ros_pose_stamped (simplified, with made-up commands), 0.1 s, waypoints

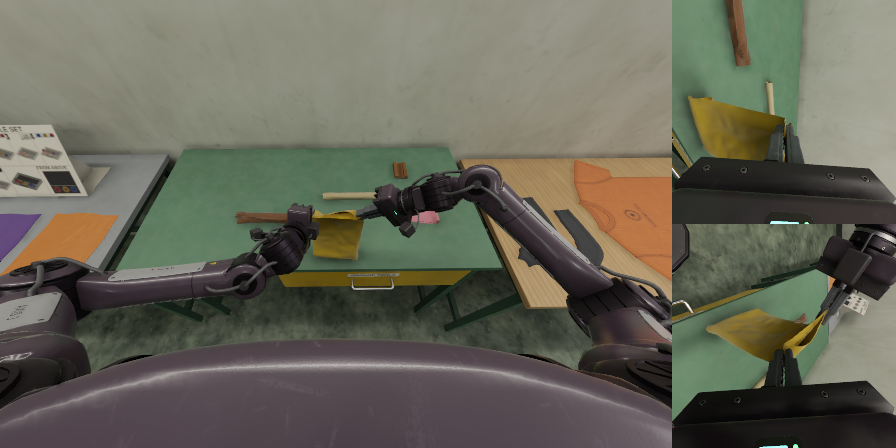R 493 -72 1141, 20 74 -64, 14 62 77, 2. L 497 70 1140, 84 -17 -52, 51 -10 86, 3. Base. Head 0 56. Camera 127 -1 1642, 56 0 -83, 0 -100 0
right_pose: {position: {x: 0.4931, y: -0.0722, z: 1.1412}, orientation: {x: 0.105, y: 0.899, z: 0.420, w: 0.063}}
right_gripper: {position: 0.0023}
left_pose: {position: {x: 0.4965, y: 0.0698, z: 1.1396}, orientation: {x: 0.673, y: 0.554, z: 0.311, w: 0.380}}
left_gripper: {position: 0.0027}
base: {forward: 0.0000, left: 0.0000, turn_left: 0.000}
head: {pan: -0.002, tilt: 0.978}

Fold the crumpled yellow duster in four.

right_pose: {position: {x: 0.5014, y: -0.0724, z: 1.1405}, orientation: {x: 0.107, y: 0.900, z: 0.419, w: 0.065}}
right_gripper: {position: 0.0000}
left_pose: {position: {x: 0.5055, y: 0.0693, z: 1.1340}, orientation: {x: 0.671, y: 0.547, z: 0.317, w: 0.387}}
left_gripper: {position: 0.0013}
base: {forward: 0.0001, left: -0.0003, turn_left: 0.000}
head: {pan: -0.002, tilt: 0.973}
